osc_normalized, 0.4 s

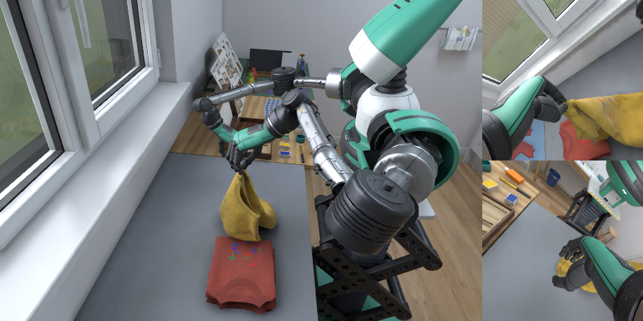R 478 -173 124, 0 0 -100, -99 12 0, 46, tips 15 16 124, 22 77 125, 4 77 125, -12 78 122, -28 80 109. L 409 140 301, 9 0 -100, -99 -5 -9, 0, tips 15 -44 121, 16 -59 126, 5 -57 126, -12 -50 122, -28 -52 109. Base. Camera 356 834 783, 7 -83 -56, -99 -11 4

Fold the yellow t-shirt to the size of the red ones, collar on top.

[0.000, 0.000, 0.000, 0.000, 0.000, 0.000, 0.05, 0.000, 0.000, 0.000, 0.000, 0.000, 0.000, 0.000, 0.000, 0.000, 0.000, 0.000, 0.000, 0.000, 0.000, 0.000, 0.079, 0.133, -0.159, 0.000, 0.000, 0.000, 1.00, 0.000, 0.000, 0.000, 0.000, 0.000, 0.000, 0.000, 0.000, 0.000, 0.000, 0.000, 0.000, 0.000, 0.000, 0.000, 0.000, 0.000, 0.000]
